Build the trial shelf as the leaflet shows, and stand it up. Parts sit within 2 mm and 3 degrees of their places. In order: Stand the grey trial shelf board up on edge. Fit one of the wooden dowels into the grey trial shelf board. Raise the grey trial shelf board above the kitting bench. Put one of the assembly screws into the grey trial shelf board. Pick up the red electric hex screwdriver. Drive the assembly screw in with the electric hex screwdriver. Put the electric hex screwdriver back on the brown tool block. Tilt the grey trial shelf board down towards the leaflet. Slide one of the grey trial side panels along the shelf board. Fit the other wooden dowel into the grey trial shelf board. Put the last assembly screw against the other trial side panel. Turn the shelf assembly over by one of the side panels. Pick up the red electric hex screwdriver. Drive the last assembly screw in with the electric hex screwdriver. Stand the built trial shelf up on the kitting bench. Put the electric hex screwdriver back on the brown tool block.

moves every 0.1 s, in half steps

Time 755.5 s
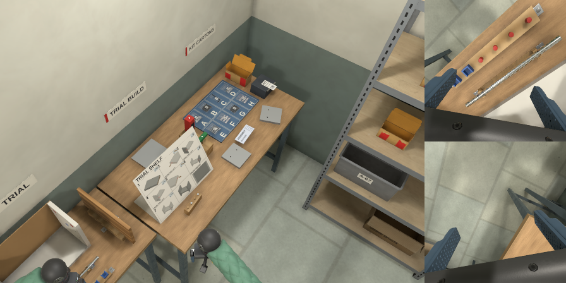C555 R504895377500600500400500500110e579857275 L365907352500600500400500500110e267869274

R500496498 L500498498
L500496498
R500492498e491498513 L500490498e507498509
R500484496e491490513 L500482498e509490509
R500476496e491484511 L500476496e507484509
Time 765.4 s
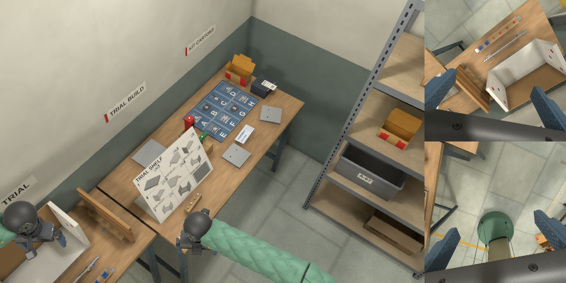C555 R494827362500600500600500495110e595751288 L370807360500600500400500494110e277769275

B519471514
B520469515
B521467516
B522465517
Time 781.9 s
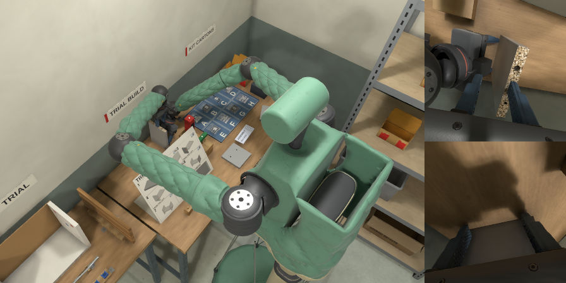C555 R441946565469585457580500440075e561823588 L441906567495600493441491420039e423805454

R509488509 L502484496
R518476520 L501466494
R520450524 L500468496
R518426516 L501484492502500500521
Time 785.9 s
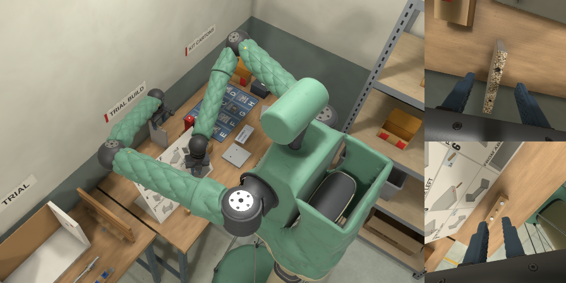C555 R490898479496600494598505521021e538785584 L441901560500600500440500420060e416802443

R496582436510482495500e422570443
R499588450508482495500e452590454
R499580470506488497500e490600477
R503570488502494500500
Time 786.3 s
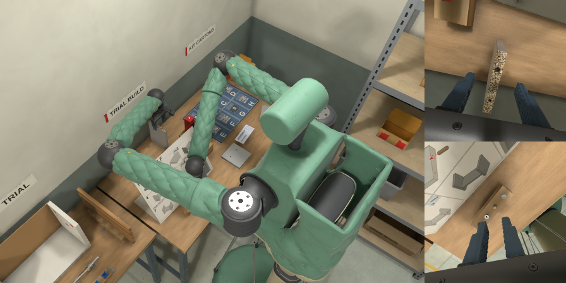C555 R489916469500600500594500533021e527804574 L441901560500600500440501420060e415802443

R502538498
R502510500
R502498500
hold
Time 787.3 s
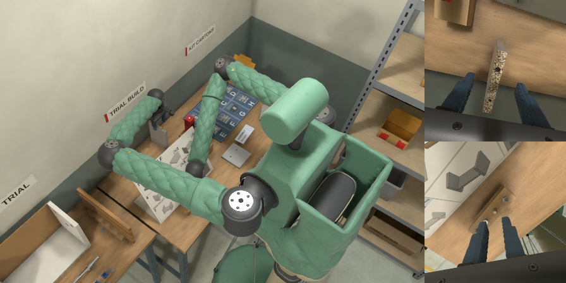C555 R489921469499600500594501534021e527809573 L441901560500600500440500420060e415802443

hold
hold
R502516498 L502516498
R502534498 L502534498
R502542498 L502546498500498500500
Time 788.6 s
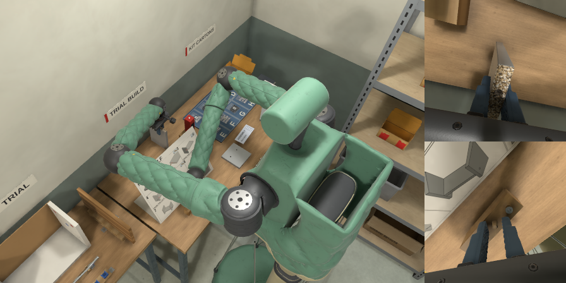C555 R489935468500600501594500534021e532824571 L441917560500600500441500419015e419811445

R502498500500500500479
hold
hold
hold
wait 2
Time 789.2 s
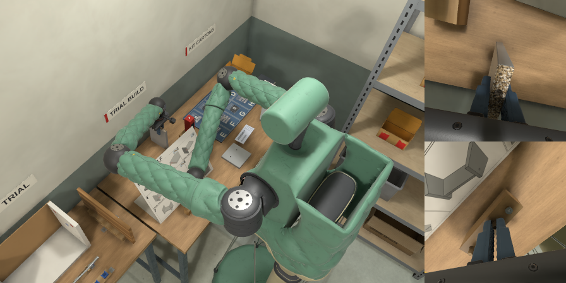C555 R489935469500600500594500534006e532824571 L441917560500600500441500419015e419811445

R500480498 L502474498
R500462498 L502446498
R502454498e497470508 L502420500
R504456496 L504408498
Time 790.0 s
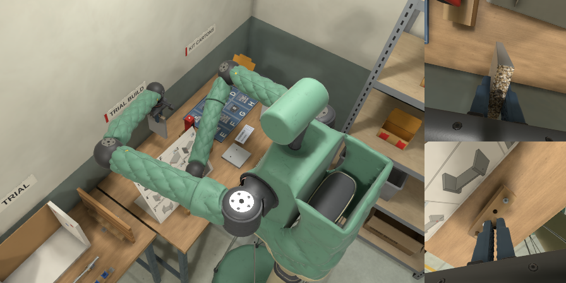C555 R489923469498600498595502530006e534817576 L441887560500600500441500419015e414795441

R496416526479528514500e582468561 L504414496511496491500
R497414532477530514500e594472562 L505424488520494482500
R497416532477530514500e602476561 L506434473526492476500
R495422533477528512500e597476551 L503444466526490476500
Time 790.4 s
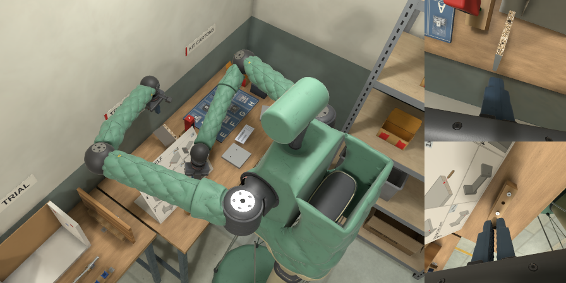C555 R488905476486598483598516508006e553811588 L442871558511599513445517418000e407791429

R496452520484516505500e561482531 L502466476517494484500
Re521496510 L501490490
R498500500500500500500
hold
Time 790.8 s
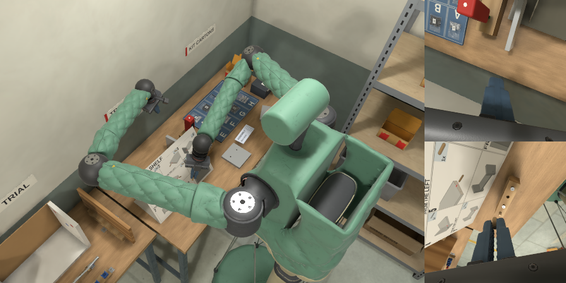C555 R487899479482596478598519500006e561809592 L442867555517596521448526418000e404793422

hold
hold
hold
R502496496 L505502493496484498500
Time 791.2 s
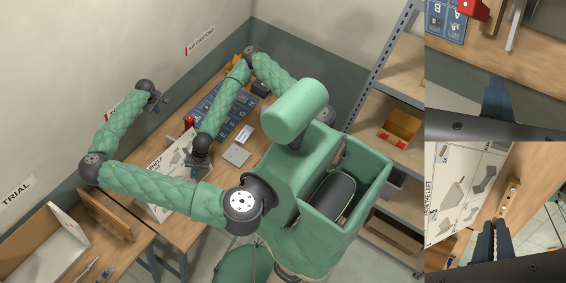C555 R487899479482596478598519500006e561809592 L442867555517596520448526418000e404792421

L509510493493468495500
L512514495491464495500
L512514495491464495510
L512512495491464495506
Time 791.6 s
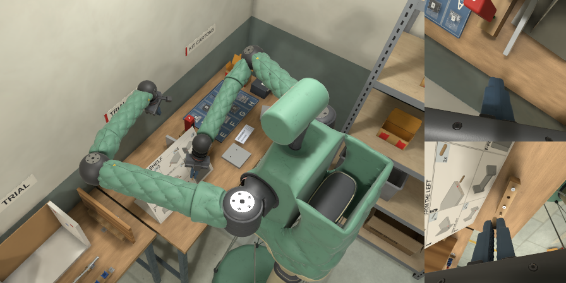C555 R487899479482596478598519500006e561809592 L444870554516597519471522407004e405793423

L512512495491462495504
R502498498 L512512495492462497500
L511512493494464497500
L511512493494462497500
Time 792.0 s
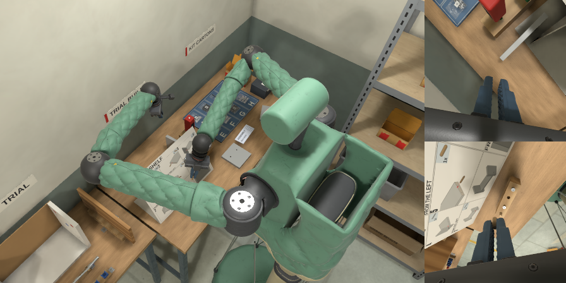C555 R487899479482596478598519500006e561809592 L446874553514598517500517401010e405794424

L511512493492462497503
L512514495492462497500e510508523
L510514495494464497504
L510512495494464497500
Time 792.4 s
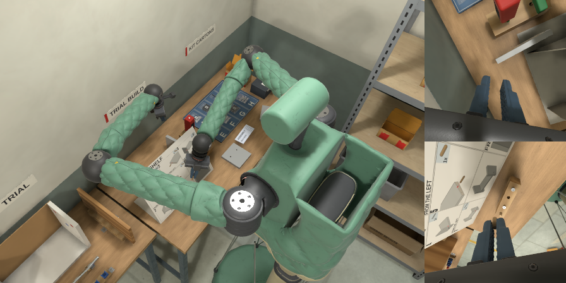C555 R487899479482596478598519500006e561809592 L448877553512598515528511405017e406794426

L511514493494462497503
L511512493494462497500
L511512493494462497504
L511512493494464497500
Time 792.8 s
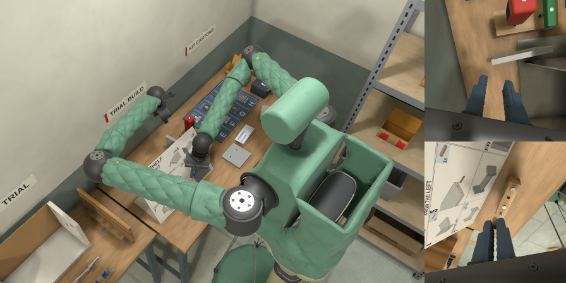C555 R487899479482596478598519500006e561809592 L450881552511599513554505416024e407796427

L509512493494464497503
L510512495494462499500
L510514495494462499504
L509514493494462499500e510512521
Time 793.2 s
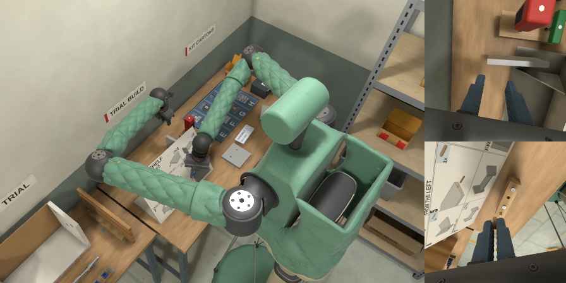C555 R487899479482596478598519500006e561809592 L452884551509599511575501434031e408798429

L509512493494462499503e507508515
L510512495494462499500
L509514493494462499504
L509514493496462498500
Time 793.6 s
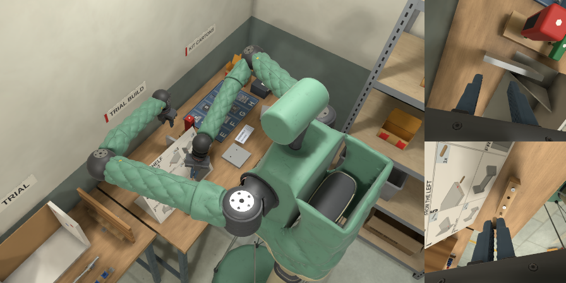C555 R487899479482596478598519500006e561809592 L454888550507599509591497459038e409799430

L510512495496464498503
L510514495496464498500
L509514493494462501504
L509514493494462501500
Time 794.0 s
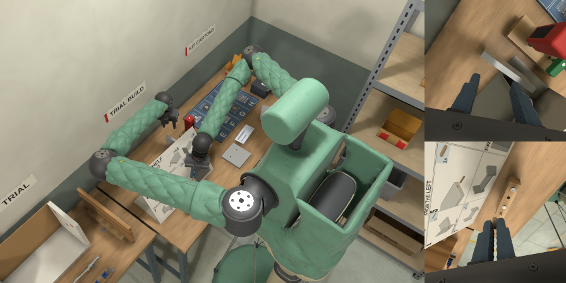C555 R487899479482596478598519500006e561809592 L456891550506600507599495486045e410801432

L510512495496462500500
L507514493496462500500
L507514493496462500500
L508514495496462500500
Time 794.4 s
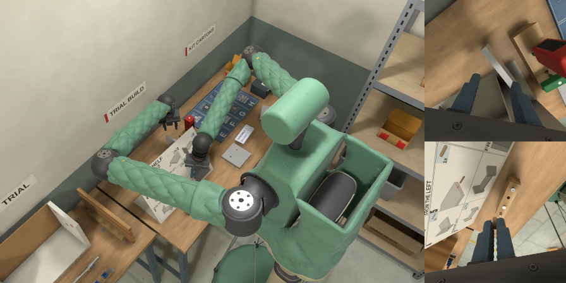C555 R487899479482596478598519500006e561809592 L457895549504600505599495515045e411804433

L508514495496462500500e509514513
L508514495496464500500
L508514495498462500500
L507514493498462500500
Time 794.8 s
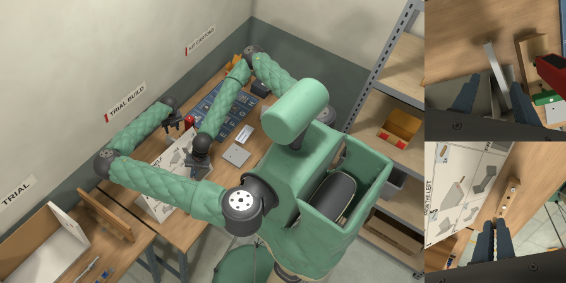C555 R487899479482596478598519500006e561809592 L459899549503600503590496543045e412806435

L505514493496462500500
L504514496496462502500
L504514496496462502500
L504516496498462502500
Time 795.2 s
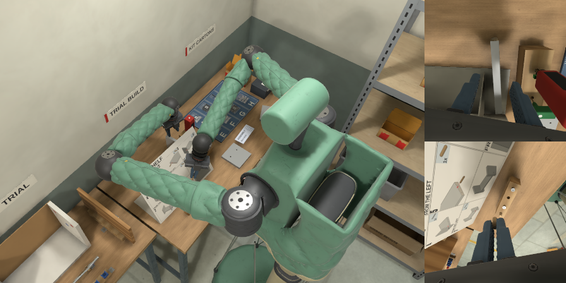C555 R487899479482596478598519500006e561809592 L460903548501600501574499567045e413809436

L504518496498466502500
L502532496498478500500
L502544496500488500500
L502532496
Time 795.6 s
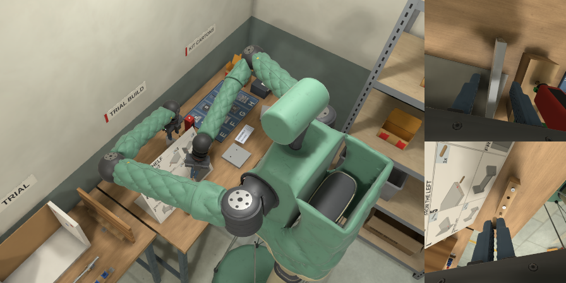C555 R487899479482596478598519500006e561809592 L460910548501600500560500580045e415814437

hold
L500496498
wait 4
L500496496
hold
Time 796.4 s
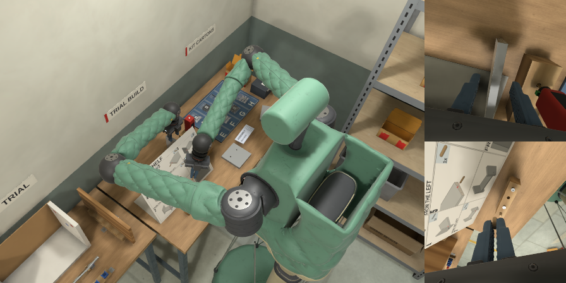C555 R487899479482596478598519500006e561809592 L460911548500600500560500580045e415815437

hold
hold
L502522500500492500500
L502546502500488500500e520532518
L502556500500492500500
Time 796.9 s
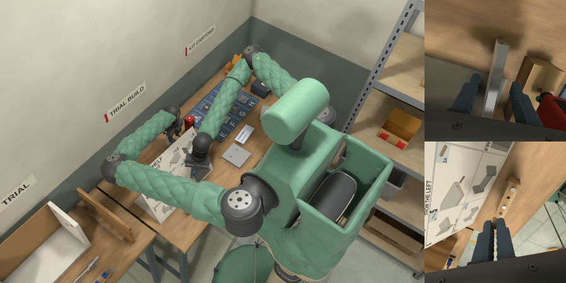C555 R487899479482596478598519500006e561809592 L460917548501600500556500583045e416818438

L500554498
L500556496
L502550496
L502530498
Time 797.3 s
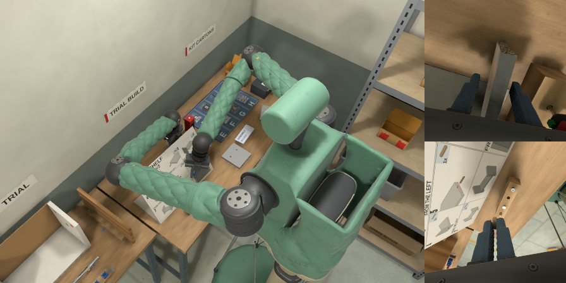C555 R487899479482596478598519500006e561809592 L460929548501600500555500583045e419825439

hold
hold
L500496496500500500460
L500496496500500500460
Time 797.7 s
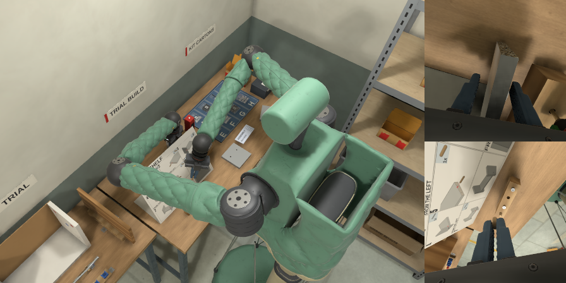C555 R487899479482596478598519500006e561809592 L460930548501600500556500583043e420825439

L500498496500500500460
L500498496500500500468
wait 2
L502498498
hold
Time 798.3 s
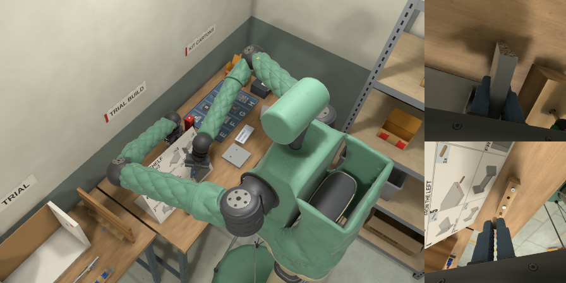C555 R487899479482596478598519500006e561809592 L460930548501600500555500583015e420825439

hold
R513488537 L496472500
R527476576e582460537 L488448505
R534470591e596448539 L485438515
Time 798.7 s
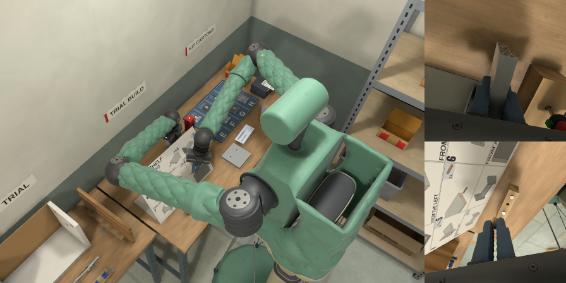C555 R490897488482596478598519500006e570805596 L459925549500600500556500583015e418823439

R534472591e593452532 L484440522500504500500
R530472592e595456527 L476438524500508500500
R528472588e592460522 L474442520500512500500
R529472592e592460516 L475442516500522500500
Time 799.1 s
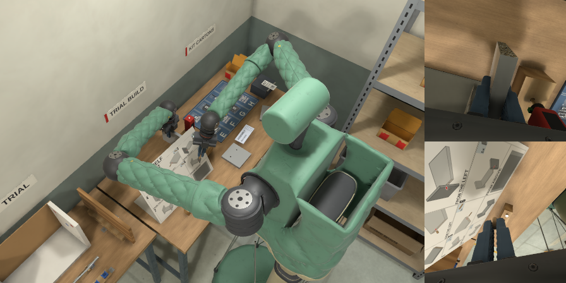C555 R497891508481596477598519500006e591795602 L454913555500600500560500580015e417816440

R530472590e591462512 L483448508500532500500
R530472588e591470508 L486450503500536500500
R530472592e591474504 L490454499500538500500
R530472592e586478500 L494458497500538500500
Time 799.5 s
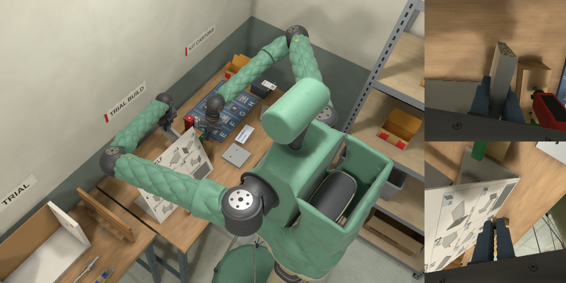C555 R503885529481596478598519500006e613788604 L451903556500600500579500562015e415809440

R530472588e576478497 L496462496500538500500
R530472590e572484493 L495460494500538498500
R530472590e568488492 L497458492500536498500
R530472592e563490490 L495450494500538500500
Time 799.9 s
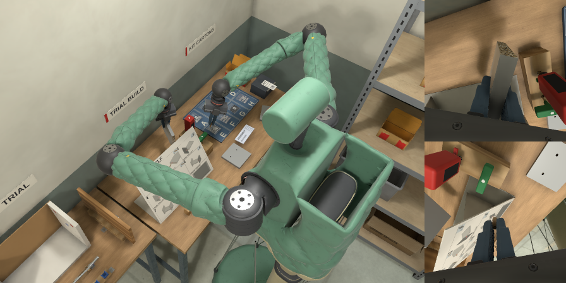C555 R510879549482596478598519500006e632783602 L450895556500600500593500537015e413804439

R528474582e551494491 L501448494500538500500
R519482551e526496496 L503438494500538500500
R507492515 L505428493500536500500
L511414489500536500500
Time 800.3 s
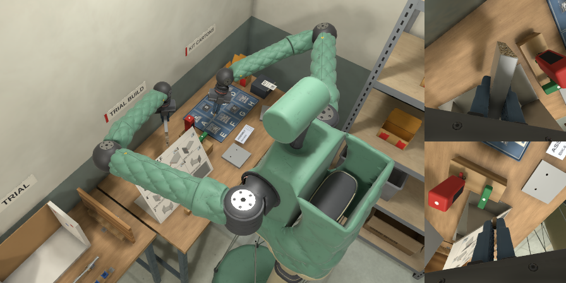C555 R514876561482596478598519500006e641782600 L450883555500600500600500509015e412796437

R497498494 L518404482498534500500
L530402473498534500500
Re488504505 L543406466500532500500e496454498
L558412456500528500500e495456494
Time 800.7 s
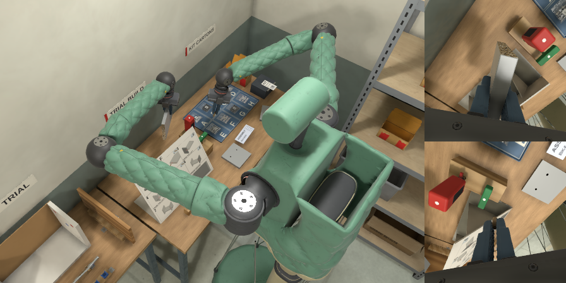C555 R514876561482596478598519500006e640782601 L457863550500600500599500483015e409785434

L567428448500524498500e497468494
L577446439498522498500
L580464434498518500500
L584482432500512500500
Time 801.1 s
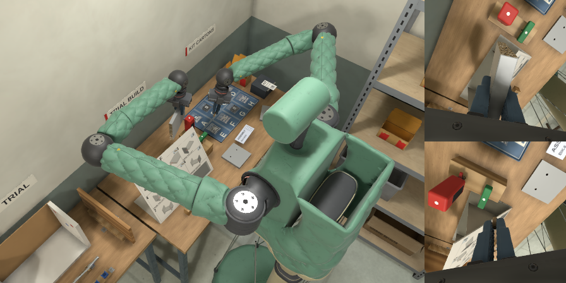C555 R514876561482596478598519500006e640781601 L473851538500600500594500467015e408777431

L584498432500506500500
L584514430
L582526432e505516514
L577540437
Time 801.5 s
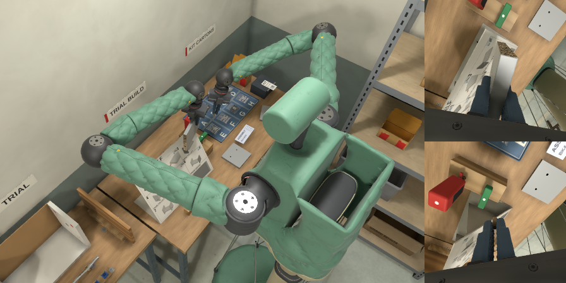C555 R514876561482596478598519500006e640781601 L490854524499600500593501464015e408779431

L575550439
L569560441
L561568444
L556576449
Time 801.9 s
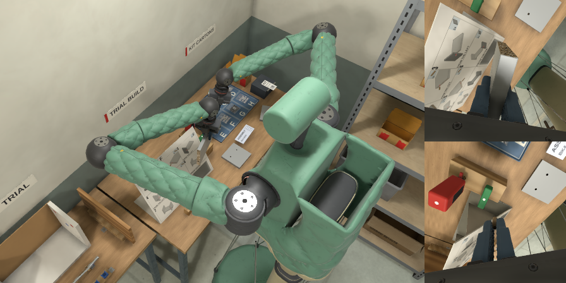C555 R514876561482596478598519500006e640781601 L505867512499600500593501464015e410787435

L554582451e516562523
L546582458e516558521
L545590460e518566518
L541592462e519570514
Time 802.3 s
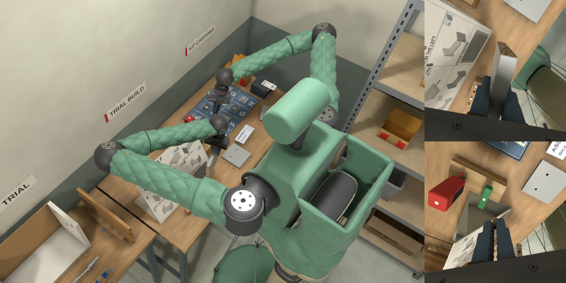C555 R514876561482596478598519500006e640782601 L516887503500600500593500464015e413801439

L537592464e521570512
L531592469e521570508
L526590476e521568506
L518588482e520562504
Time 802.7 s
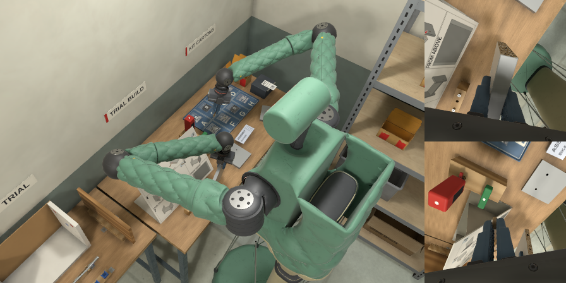C555 R514876561482596478598519500006e640782601 L523908497500600500593500464015e417816441

L509582489e518552500
L502574496e516544499
L500566498e514540499
L500536498
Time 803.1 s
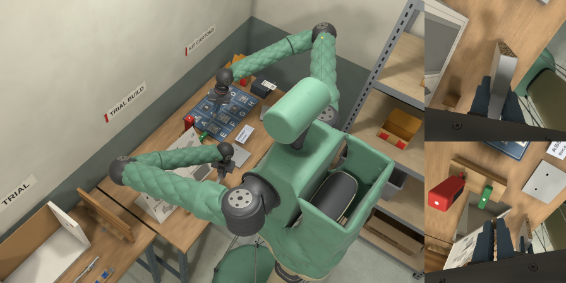C555 R514876561482596478598519500006e640782601 L524925496500600500593500464015e421827440

hold
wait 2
L500496496
hold
R500498496
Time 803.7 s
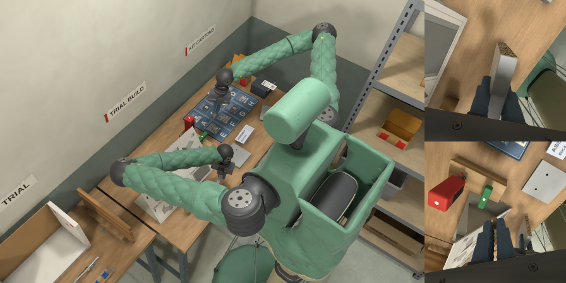C555 R514876561482596478598519500006e640782601 L524927496500600500593500464015e421828440

R499498494
hold
hold
hold
L500504496
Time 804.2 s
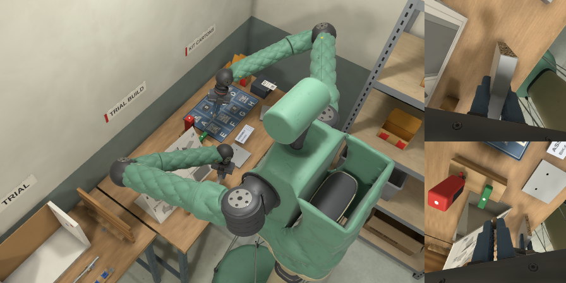C555 R514876561482596478598519500006e640782601 L524927496500600500593500464015e421828440

L500512496
L500516498
L500514498
hold
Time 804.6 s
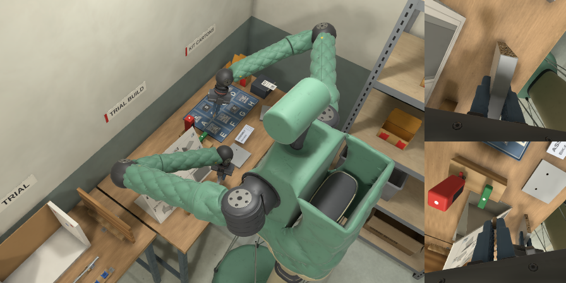C555 R514876561482596478598519500006e640782601 L524930497500600500593500464015e422830439

L500502496498500500530
hold
hold
hold
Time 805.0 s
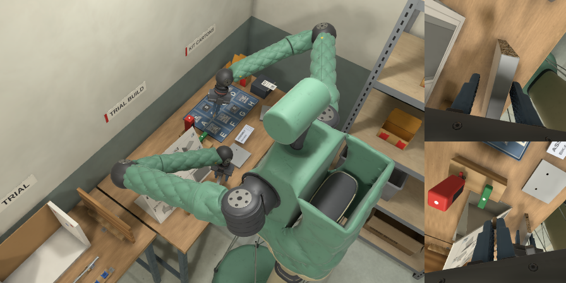C555 R514877561482596478598519500006e640782601 L524931496500600499593500464045e422830439

hold
hold
L500468496
L500440496
